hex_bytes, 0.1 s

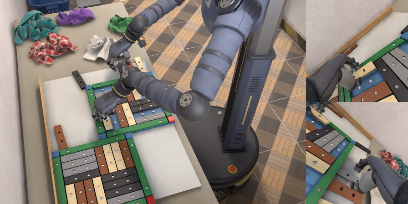R -149 1028 1163, 1 100 1, -95 2 -31, 36, tips 15 21 124, 24 72 126, 6 73 125, -10 40 66, -21 39 60. L -186 1022 864, -4 100 -3, 95 5 31, 22, tips 15 -28 124, 24 -66 125, 6 -65 125, -10 -43 56, -22 -42 51. Base. Camera 1810, 0 74 68, 100 0 0

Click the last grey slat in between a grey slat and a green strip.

7FE7FF83D80E8037F39F28008008008008008008008008008008008008008008008068008227FA7F5809ECD8008268138017E48088047EC807800800800800800800800800800
